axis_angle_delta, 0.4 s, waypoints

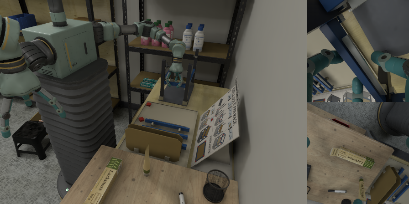R 307 -438 418, 0 0 -100, 0 100 0, 142, tips 0 -82 147, 71 41 147, -71 41 147. L 503 392 147, 4 -26 -97, -5 96 -26, 45, tips 0 30 147, 27 -15 147, -27 -16 146. Base. Camera 798 -715 781, -31 77 -57, 92 39 3

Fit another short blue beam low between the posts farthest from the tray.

right position: 0.0 0.0 0.0; thumb: 0.0 0.0 0.0; middle: 0.0 0.0 0.0
left position: -0.1 -0.1 7.7; gripper: 3.7; thumb: 0.0 -0.6 -0.1; index: -0.7 0.4 -0.2; middle: 0.6 0.4 -0.2
base: 0.0 0.0 0.0
